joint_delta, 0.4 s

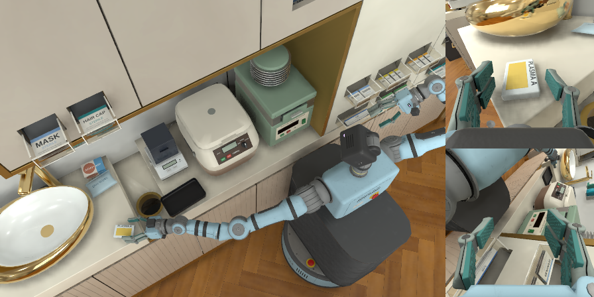R joints 53 126 124 4 77 -109, 142 -177 1043, 19 80 -57, 49 43 76, 77. L joints 24 73 37 28 -17 25, 348 886 793, 49 84 -22, 83 -53 -16, 78. Torso joints 49. Camera -365 711 2390, 46 -19 -87, -49 -87 -7

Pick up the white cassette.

R500500500500500500500 L513491487494507490500
